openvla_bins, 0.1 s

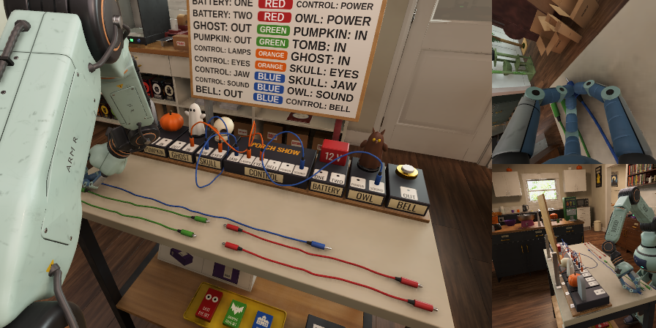R -440 42 788, -74 53 42, 67 65 36, 3, tips 0 -8 142, 10 2 143, -10 0 142. Base. Camera 491, 0 -83 -56

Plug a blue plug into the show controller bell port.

128 128 128 128 128 128 0 128 127 128 128 128 128 128 128 128 128 128 128
